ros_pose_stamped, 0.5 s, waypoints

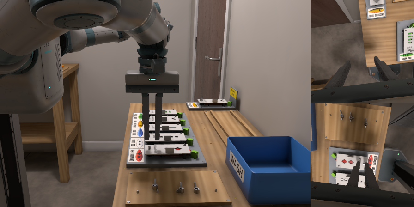R 444 -237 67, 0 0 -100, -100 3 0, 16. L 449 324 135, 0 0 -100, 2 -100 0, 80. Base. Camera 427 -909 350, 4 96 -28, 100 -4 0
right_pose: {position: {x: 0.4438, y: -0.2367, z: 0.0666}, orientation: {x: 0.696, y: -0.718, z: -0.002, w: 0.000}}
right_gripper: {position: 0.0159}
left_pose: {position: {x: 0.4491, y: 0.3240, z: 0.1349}, orientation: {x: -1.000, y: -0.009, z: 0.002, w: 0.000}}
left_gripper: {position: 0.0803}
base: {forward: 0.0000, left: 0.0000, turn_left: 0.000}

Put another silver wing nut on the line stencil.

right_pose: {position: {x: 0.4479, y: -0.3759, z: 0.0523}, orientation: {x: 0.701, y: -0.713, z: -0.002, w: 0.002}}
left_pose: {position: {x: 0.4492, y: 0.3236, z: 0.1353}, orientation: {x: -1.000, y: -0.009, z: 0.002, w: 0.001}}
base: {forward: 0.0000, left: 0.0001, turn_left: 0.000}
